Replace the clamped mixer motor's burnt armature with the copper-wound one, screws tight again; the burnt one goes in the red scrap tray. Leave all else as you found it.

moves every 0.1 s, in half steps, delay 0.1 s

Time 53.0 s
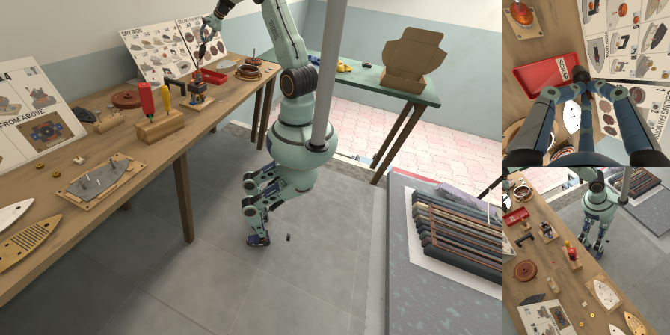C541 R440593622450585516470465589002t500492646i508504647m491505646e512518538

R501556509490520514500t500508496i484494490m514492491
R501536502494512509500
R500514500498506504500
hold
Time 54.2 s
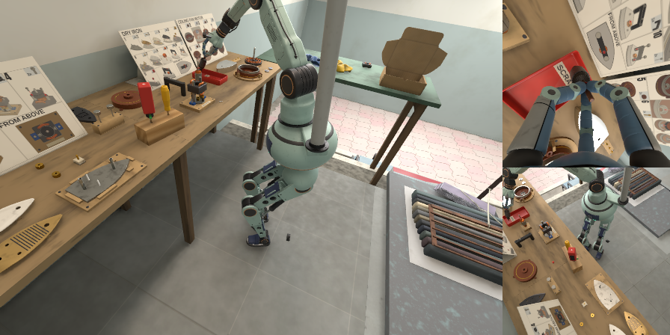C541 R441612625444580519490470595002t500491646i508504647m491505646e511523543

R514524495503500508500
R520520494504500509500
R526520492502500510500
R530524491502500510500
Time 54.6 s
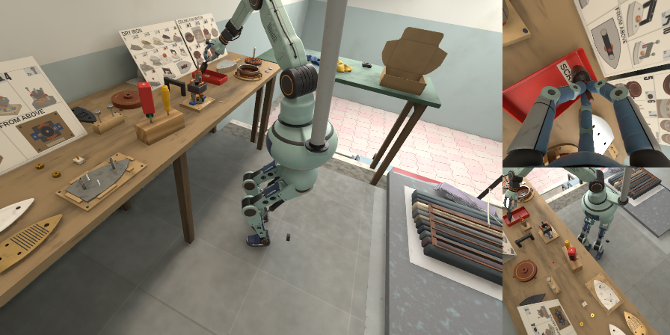C541 R444618624439577521491468594002t500492646i508504647m491505646e511523544

R532528490504500512500
R534530489505500511500
R532534490504500509500i484495491
R528536491503500508500
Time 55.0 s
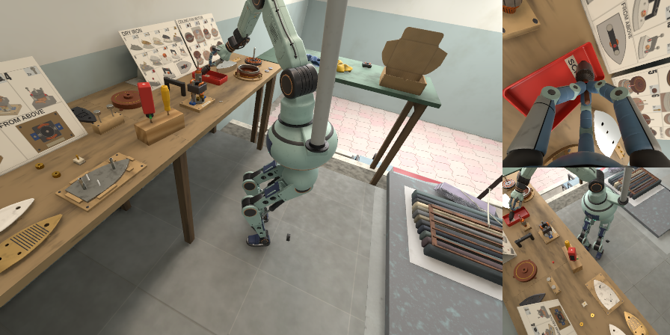C541 R452624622433570523495464593002t500491646i507504646m491505647e514523546

R524536493502500506500
R520534494501500504500
R515530494i487495493
R512528496501500502500
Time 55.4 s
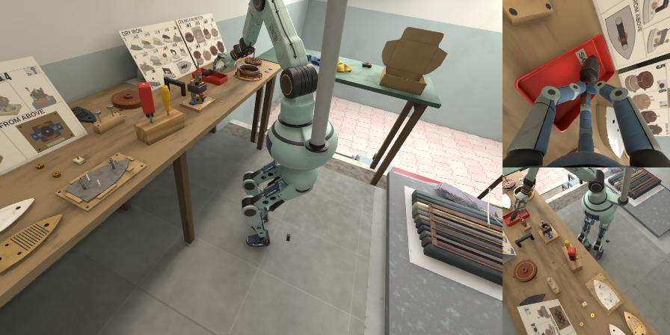C541 R456631620430567524496463593002t500491646i506505645m489505647e515525548

R509522496502500503500
R506512498
Ri490495494m518493489
R500502500
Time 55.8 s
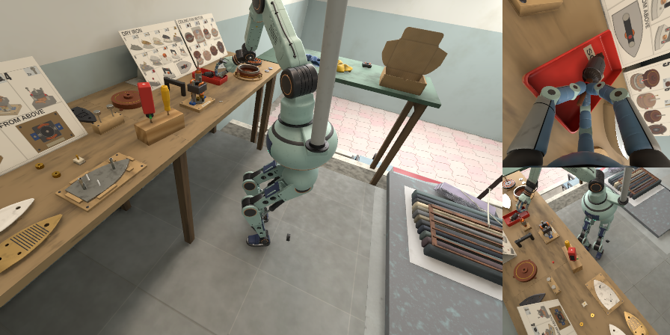C541 R458636619428565524497462592002t500491646i505505645m489505647e515527551

hold
Rt499506497i493496496m514495492
Rt500502499i497498499m505498498
Rt500499500i501501500m499500500
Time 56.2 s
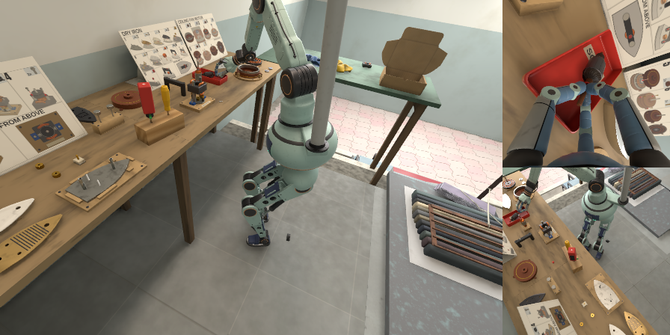C541 R458636619428565524497462592002t500491646i505505645m489505647e515527551

Rt500497500i503502500m497501500
Rt500495499i505503500m496502499
Rt500489500i513506501m493506499
Ri516507502m495505499
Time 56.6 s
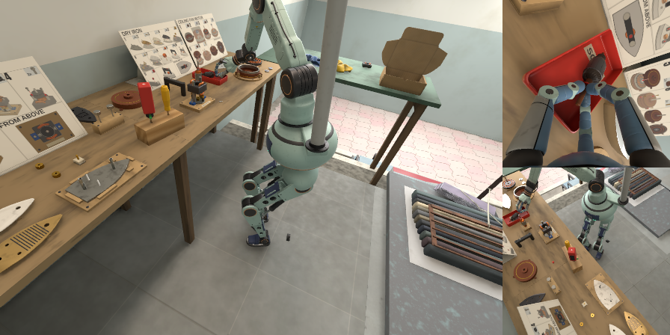C541 R458636619429566524497462593009t500487646i507506644m485506647e515527551

Rt500494501i511504502
Ri504501501m500501500
hold
R500498500
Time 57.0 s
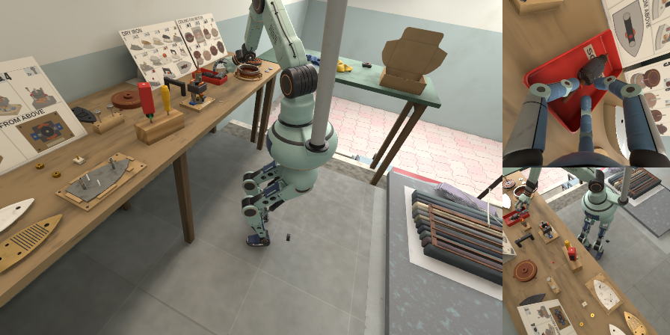C541 R458636619429566524497462593027t500479647i519511646m481511647e515527551

R500488500
R500472500
R500446500
R499424498499498498500
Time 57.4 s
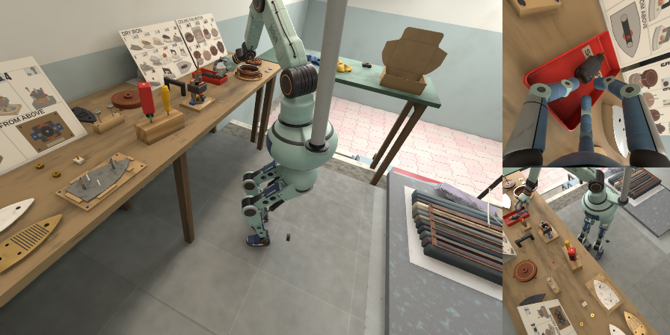C541 R458631619429566524497462593026t500479647i518511646m482510647e516523548

R494410492494498492500
R489404484490498482500
R477408467486496473500
R465416453483496465500
